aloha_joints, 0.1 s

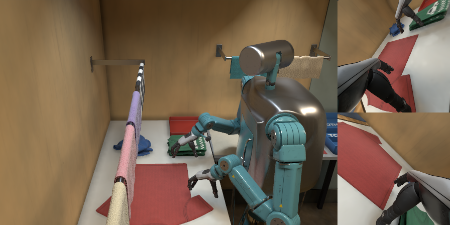R joints -1 22 -20 134 0 -86 30, 377 -192 73, 0 0 -100, 100 0 0, 96, tips 15 -12 123, 21 106 124, 4 106 125. L joints 3 26 -42 138 5 -82 21, 310 82 74, 0 0 -100, -86 50 0, 96, tips 15 12 123, 21 -106 124, 4 -106 125. Torso joints 329. Base. Camera 478 1131 986, -1 -89 -45, -100 1 0
[0.057, 0.446, -0.726, 2.408, 0.082, -1.438, 0.370, 1.00, 0.015, 0.012, 0.123, 0.021, -0.106, 0.124, 0.004, -0.106, 0.125, -0.012, 0.379, -0.357, 2.335, 0.006, -1.497, 0.515, 1.00, 0.015, -0.012, 0.123, 0.021, 0.106, 0.124, 0.004, 0.106, 0.125, 0.329, 0.000, 0.000, 0.000]

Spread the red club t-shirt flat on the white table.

[0.058, 0.449, -0.726, 2.404, 0.086, -1.432, 0.368, 1.00, 0.015, 0.012, 0.123, 0.021, -0.106, 0.124, 0.004, -0.106, 0.125, -0.013, 0.379, -0.358, 2.332, 0.006, -1.493, 0.516, 1.00, 0.015, -0.012, 0.123, 0.021, 0.106, 0.124, 0.004, 0.106, 0.125, 0.329, 0.000, 0.000, 0.000]
